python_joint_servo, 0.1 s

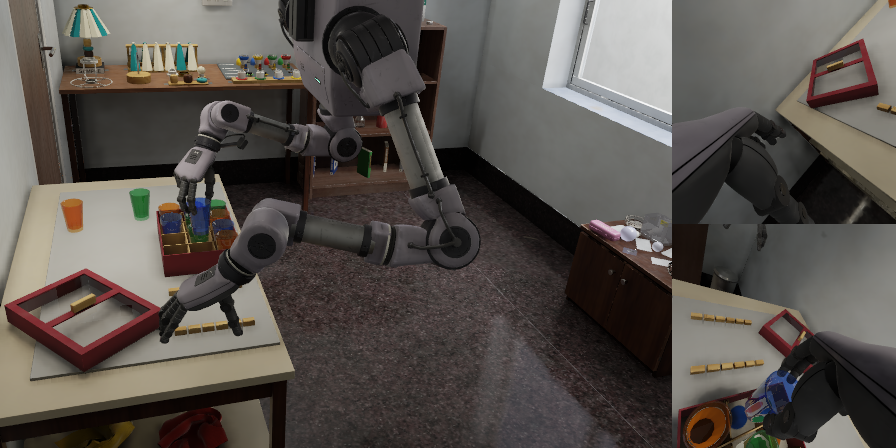R joints -25 3 136 27 -83 -40, 297 -203 184, 0 0 -100, 70 71 0, 48, tips 15 14 124, 23 76 125, 5 77 126, -12 43 56, -28 40 51. L joints -26 28 130 24 -63 2, 349 320 193, 0 0 -100, -96 28 0, 96, tips 15 12 123, 26 -105 124, 5 -106 125, -16 -106 122, -40 -102 103. Torso joints 603. Base. Camera 435 1232 862, -29 -84 -45, -95 30 6
right.servo_j([-0.429, 0.054, 2.370, 0.477, -1.450, -0.691])
right.gripper.move(0.048)
right.move_thumb(0.015, 0.014, 0.124)
right.move_index(0.023, 0.076, 0.125)
right.move_middle(0.005, 0.077, 0.126)
right.move_ring(-0.012, 0.043, 0.056)
right.move_little(-0.028, 0.040, 0.051)
left.servo_j([-0.450, 0.497, 2.266, 0.427, -1.096, 0.038])
left.gripper.move(0.096)
left.move_thumb(0.015, 0.012, 0.123)
left.move_index(0.026, -0.105, 0.124)
left.move_middle(0.005, -0.106, 0.125)
left.move_ring(-0.016, -0.106, 0.122)
left.move_little(-0.040, -0.102, 0.103)
torso.move(0.603)
base.move(0.000, 0.000, 0.000)

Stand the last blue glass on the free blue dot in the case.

right.servo_j([-0.450, 0.028, 2.347, 0.456, -1.405, -0.737])
right.gripper.move(0.033)
right.move_thumb(0.016, 0.029, 0.122)
right.move_index(0.022, 0.069, 0.124)
right.move_middle(0.005, 0.069, 0.124)
left.servo_j([-0.451, 0.499, 2.266, 0.428, -1.095, 0.039])
